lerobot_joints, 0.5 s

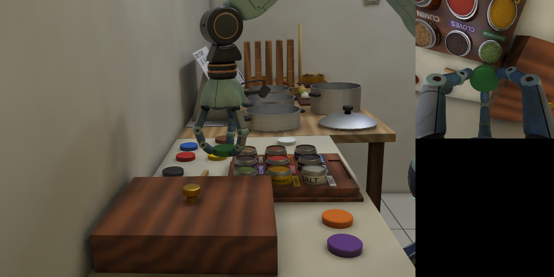R joints -24 26 91 -6 52 -55, 470 216 108, 1 0 -100, 14 99 1, 48, tips 0 -33 145, 28 16 145, -27 16 145. Torso joints 193. Base. Camera 300 1046 367, 23 -93 -27, -97 -23 -6
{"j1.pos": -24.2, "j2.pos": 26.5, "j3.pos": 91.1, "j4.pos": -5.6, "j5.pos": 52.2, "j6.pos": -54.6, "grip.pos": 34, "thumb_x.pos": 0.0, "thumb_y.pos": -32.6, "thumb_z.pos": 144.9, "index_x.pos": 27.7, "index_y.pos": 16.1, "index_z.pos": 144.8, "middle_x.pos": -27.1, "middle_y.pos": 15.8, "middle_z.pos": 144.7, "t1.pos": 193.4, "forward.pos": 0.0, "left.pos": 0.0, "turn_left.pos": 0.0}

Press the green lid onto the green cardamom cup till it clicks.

{"j1.pos": -25.7, "j2.pos": 22.9, "j3.pos": 100.6, "j4.pos": -6.5, "j5.pos": 46.8, "j6.pos": -40.7, "grip.pos": 23, "thumb_x.pos": 0.0, "thumb_y.pos": -8.5, "thumb_z.pos": 134.9, "index_x.pos": -1.3, "index_y.pos": -1.8, "index_z.pos": 128.8, "middle_x.pos": 0.9, "middle_y.pos": -1.2, "middle_z.pos": 129.7, "t1.pos": 193.4, "forward.pos": -0.1, "left.pos": -0.1, "turn_left.pos": 0.0}
